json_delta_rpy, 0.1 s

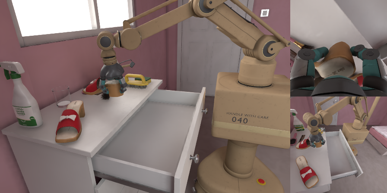R 377 -615 248, -10 2 -99, 96 25 -9, 58, tips 0 -38 118, 36 21 118, -34 20 119. Camera 1072 -171 534, -85 -36 -38, -37 93 -5

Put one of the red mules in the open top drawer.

{"arm": {"position": {"x": -7.7, "y": 16.3, "z": 3.6}, "rotation": {"roll": 0.1, "pitch": 0.0, "yaw": -3.8}, "grip": 0.32}}
